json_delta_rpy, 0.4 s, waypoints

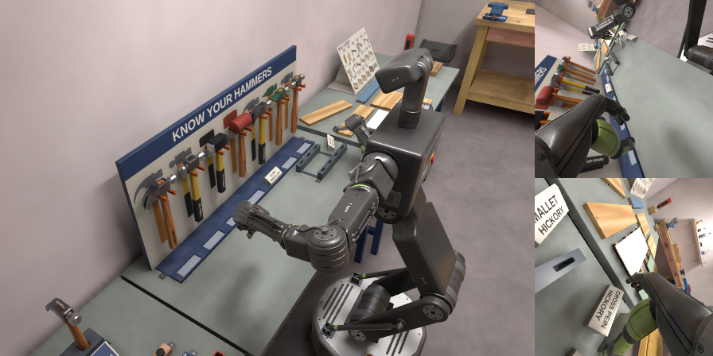R 270 -483 61, -39 -6 -92, 13 -99 0, 96, tips 15 -19 119, 21 112 120, 3 113 121, -13 113 118, -28 110 98. L 357 372 200, 34 0 -94, 0 100 0, 29, tips 15 -25 124, 24 -69 125, 6 -69 125, -9 -40 66, -21 -39 59. Base. Camera -203 1145 1186, 43 -66 -62, -85 -53 -2

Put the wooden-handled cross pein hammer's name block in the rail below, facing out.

{"right": {"position": {"x": 0.6, "y": -0.3, "z": -17.6}, "rotation": {"roll": -0.6, "pitch": 0.0, "yaw": -1.0}, "thumb": {"thumb_x": -0.4, "thumb_y": 0.2, "thumb_z": -0.4}, "little": {"little_x": -0.7, "little_y": 0.2, "little_z": -0.4}}, "left": {"position": {"x": 0.1, "y": -0.2, "z": 0.1}, "thumb": {"thumb_x": 0.1, "thumb_y": 0.6, "thumb_z": 0.0}, "middle": {"middle_x": 0.0, "middle_y": -0.5, "middle_z": 0.0}, "ring": {"ring_x": 0.0, "ring_y": 0.1, "ring_z": 0.0}, "little": {"little_x": -0.3, "little_y": -0.1, "little_z": 0.1}}}
